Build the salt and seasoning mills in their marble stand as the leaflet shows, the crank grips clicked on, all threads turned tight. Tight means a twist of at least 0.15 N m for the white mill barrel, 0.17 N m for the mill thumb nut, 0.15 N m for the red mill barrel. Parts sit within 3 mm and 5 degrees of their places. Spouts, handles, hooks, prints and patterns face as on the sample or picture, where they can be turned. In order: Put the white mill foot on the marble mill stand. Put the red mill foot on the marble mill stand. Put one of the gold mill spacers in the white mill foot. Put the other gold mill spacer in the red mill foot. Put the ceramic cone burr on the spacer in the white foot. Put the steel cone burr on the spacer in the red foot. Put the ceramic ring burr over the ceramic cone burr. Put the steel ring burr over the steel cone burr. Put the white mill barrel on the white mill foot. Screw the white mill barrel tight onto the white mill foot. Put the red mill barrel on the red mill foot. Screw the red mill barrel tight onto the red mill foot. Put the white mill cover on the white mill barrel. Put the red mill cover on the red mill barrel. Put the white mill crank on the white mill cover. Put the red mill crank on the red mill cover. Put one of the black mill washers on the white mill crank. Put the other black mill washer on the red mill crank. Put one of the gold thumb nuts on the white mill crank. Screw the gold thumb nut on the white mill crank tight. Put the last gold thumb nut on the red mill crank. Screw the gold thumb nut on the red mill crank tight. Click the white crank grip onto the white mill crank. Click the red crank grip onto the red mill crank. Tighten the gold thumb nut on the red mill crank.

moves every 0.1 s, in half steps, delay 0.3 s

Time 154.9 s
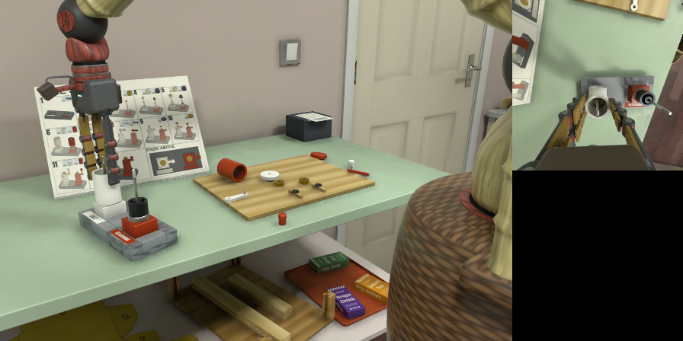C520 R421571449500600500555500417046e509451415

R502496498500548500500
R502496498500514500500
hold
hold
R504496499500500502511
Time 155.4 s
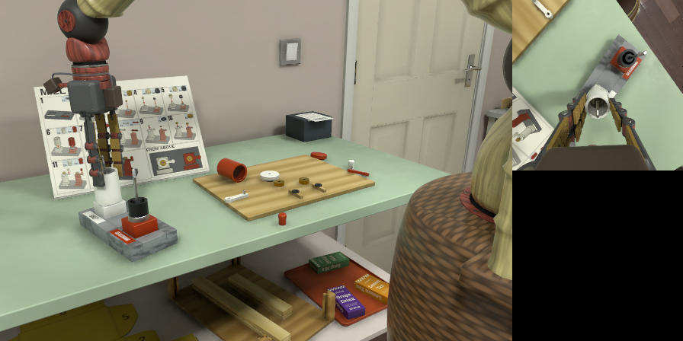C520 R421571448501600500484500401046e508451415

hold
hold
R502496498
hold
hold
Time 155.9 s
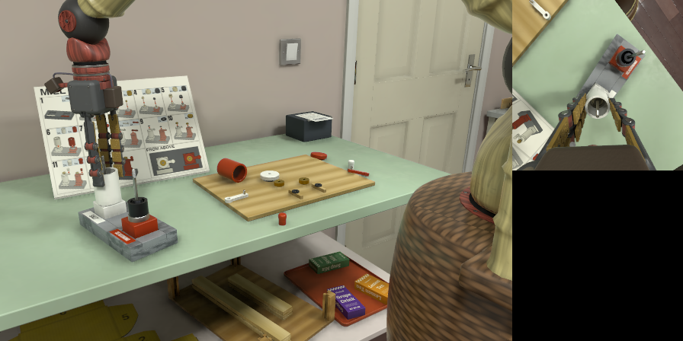C520 R421571448500600500484500401052e509451415

R504496501500474500500
R504496501500430500500
R504496501500396500500
R502496498500384500500
R502496498500380500500
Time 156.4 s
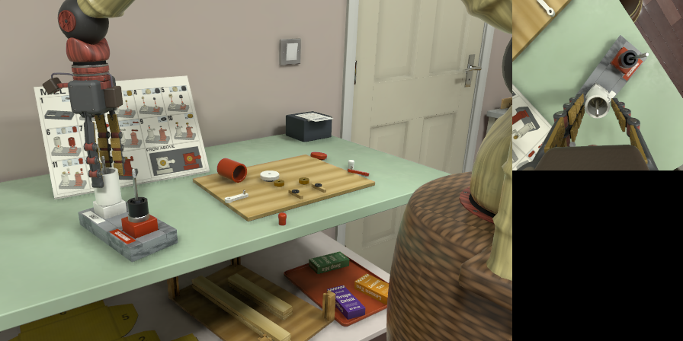C520 R421571449500600500505500400057e509451415

R504496499500380500500
R504496501500382500500
R504496501500382500500
R502498500500382500500
R502498498500382500500
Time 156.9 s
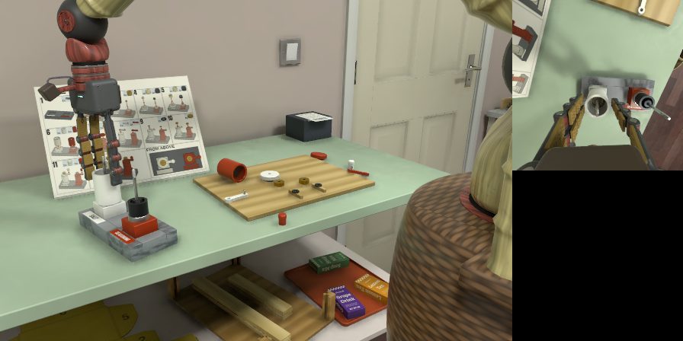C520 R421571449500600500593500463057e509451415

R502496498500382500500
R504496499500380500500
R504496501500380500500
R504496501500382500500
R502496500500382500500
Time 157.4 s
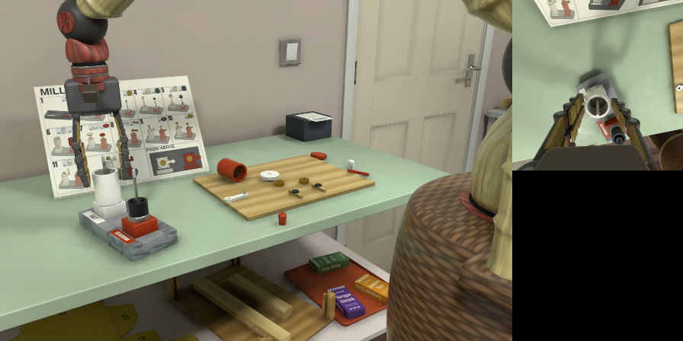C520 R421572448500600501584500554057e509451415

R502496498500382500500
R502496498500382500500
R504496499500382500500
R504496501500380500500
R502496500500380500500
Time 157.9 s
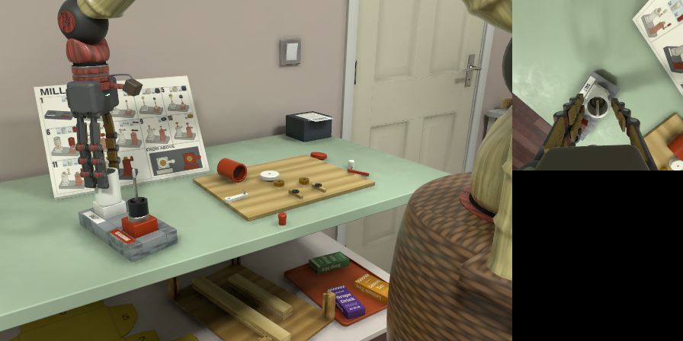C520 R421572449500600500496500600057e509451415

R502496500500382500500
R502496498500382500500
R504496499500382500500
R502496498500382500500
R502496498500382500500
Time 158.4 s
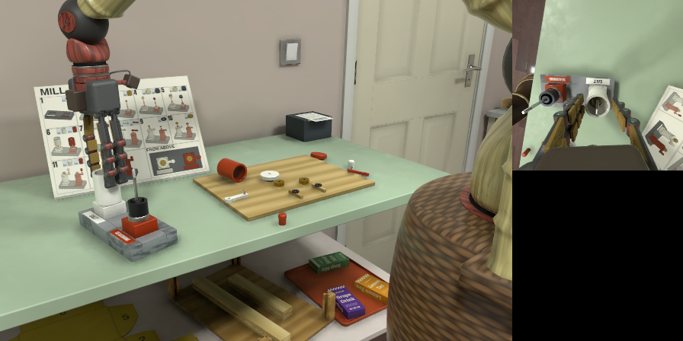C520 R421572449500600500412500547057e509451415

R502496500500380500500
R504496501500380500500
R504496501500382500500
R504496499500406500500
R502496498500450500500
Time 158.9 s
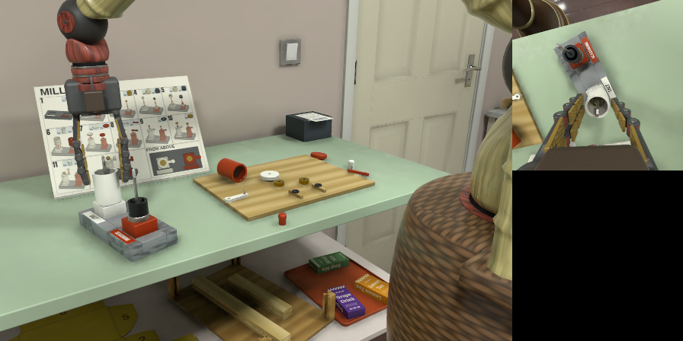C520 R421572449500600500421500438057e508452415

hold
hold
hold
R504494499500502502485
hold
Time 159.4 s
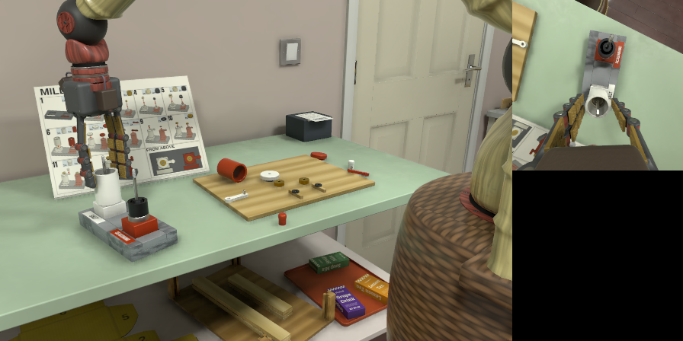C520 R421572449500600500445501416057e508452415

R504496499500500500500
hold
hold
R502496500
hold
hold
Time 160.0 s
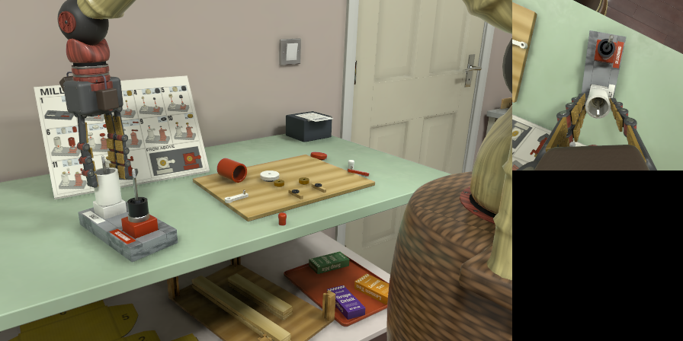C520 R421572449500600500445500417047e508452415

R502496500500522500500
R504496501500564502500
R504496499500596502500
R504496499502608500500
R504496499500608500500
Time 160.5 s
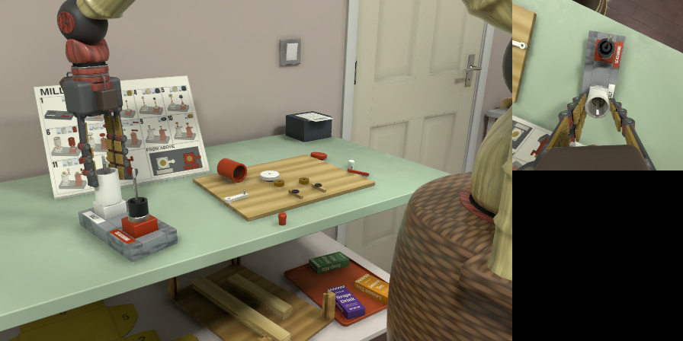C520 R421572449500600500430500428046e508452415

R504496499500608500500
R504496499500608500500
R504496499500608500500
R504496499500610500500
R504496499500610500500
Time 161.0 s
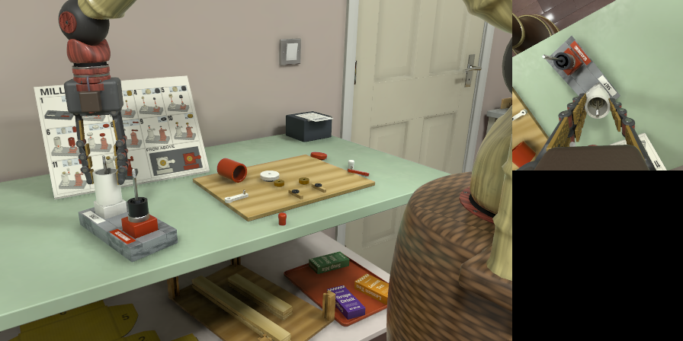C520 R421572449500600500400500506046e509451415

R505496497500608500500
R505496497502608500500
R505496497502608500500
R503496497500610500500
R502496498498610500500
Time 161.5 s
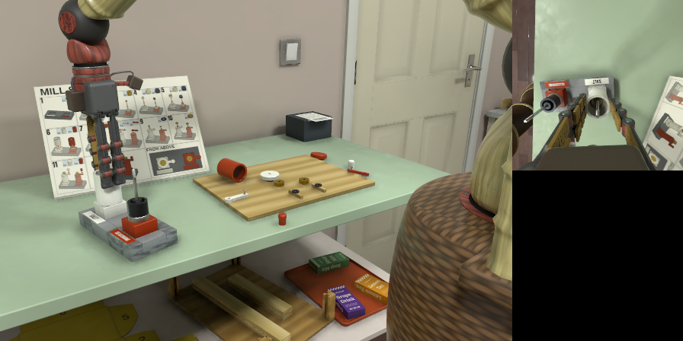C520 R422572448500600500447500585046e509451415

R502496498500608500500
R502496498500608500500
R502496498500608500500
R502496498500610500500
R502496498500610500500
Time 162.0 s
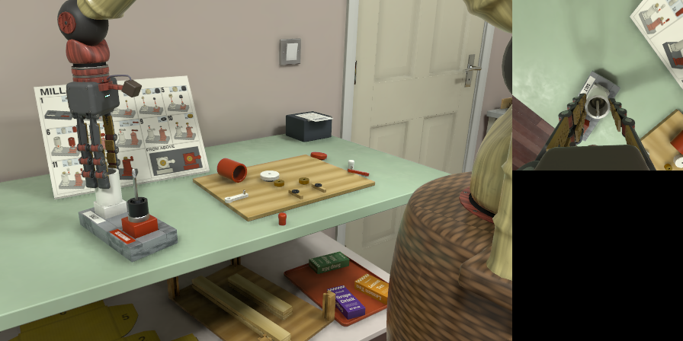C520 R421572448500600501548499588046e509451415

R502496498502608502500
R502496498502608502500
R502500498500594502500
R502506500500570500500
R502510500500550500500
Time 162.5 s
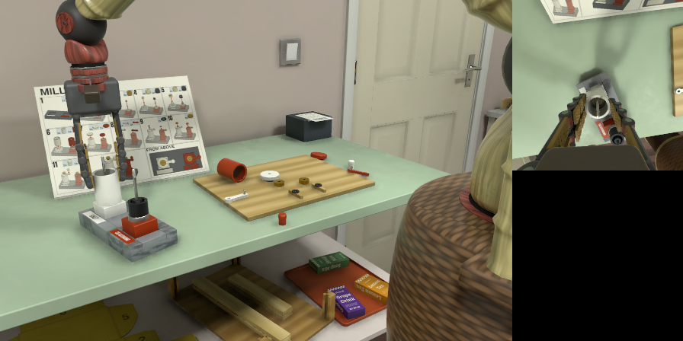C520 R421572448500600501599500512046e509452415

R502510498500544500500
R502512498500542500500
R502510498500542500500
R506510499500534500500
hold
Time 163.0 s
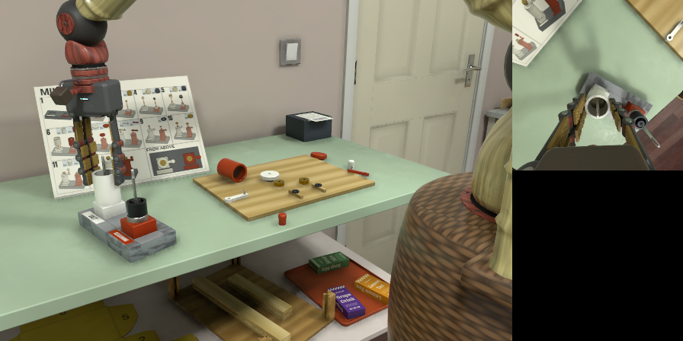C520 R421573448500600501594500467046e508453415

hold
hold
R509500498
R509496498
R506494499
R506494499
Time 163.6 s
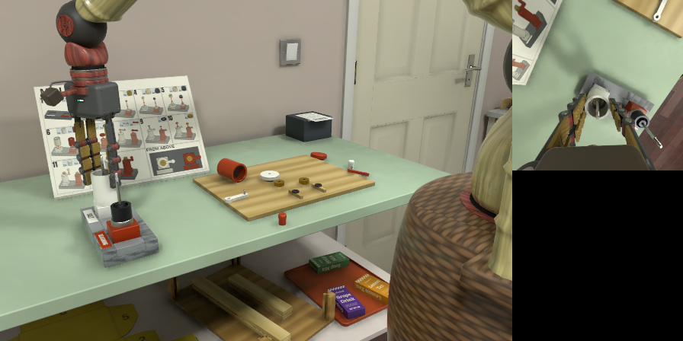C520 R421573448500600501587501450046e508453415

hold
hold
hold
hold
R502494498500500500512
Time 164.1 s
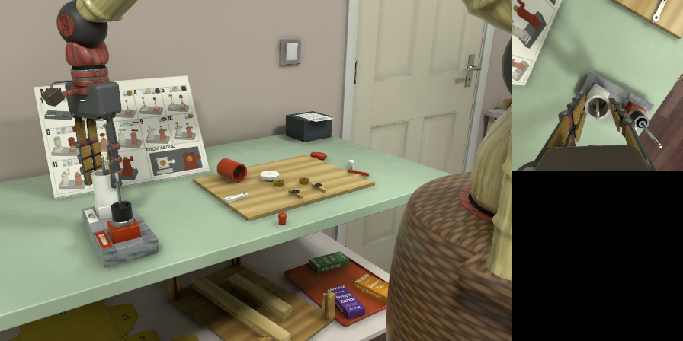C520 R421573448500600501587500450046e508452415

hold
hold
hold
hold
hold
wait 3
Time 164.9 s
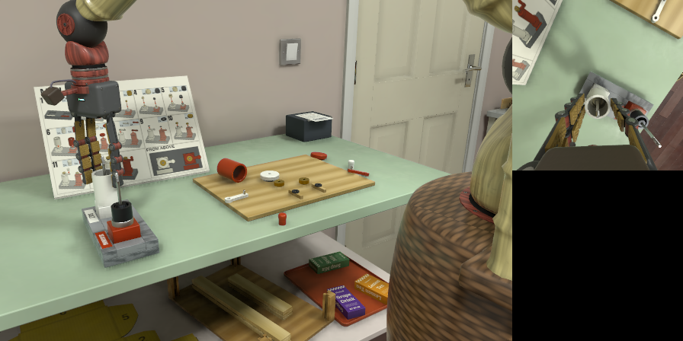C520 R421573448500600501587500450058e508452415

hold
R504496501500500500479
R506496501
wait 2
R502502498
R502510498
R502512498500502500500
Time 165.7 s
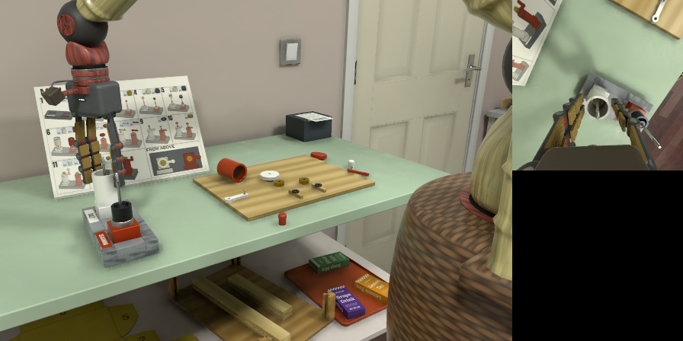C520 R421573448500600501587500450058e508452415

R504512499
R504514499498504500500
R504514499498508500500
R504512499500508500500
R504512499500508500500
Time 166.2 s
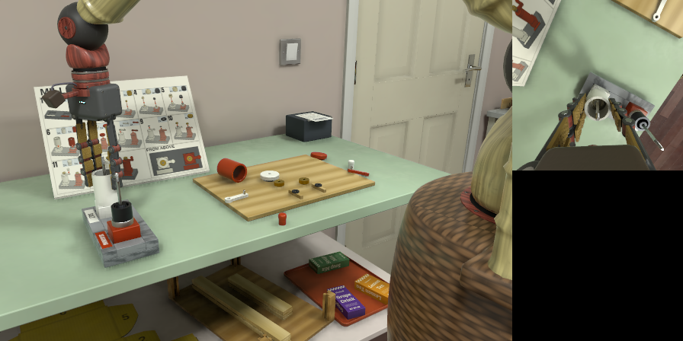C520 R421574448500600500586500449046e508453415

R504512499500506500500
hold
hold
R506504499
R506498499
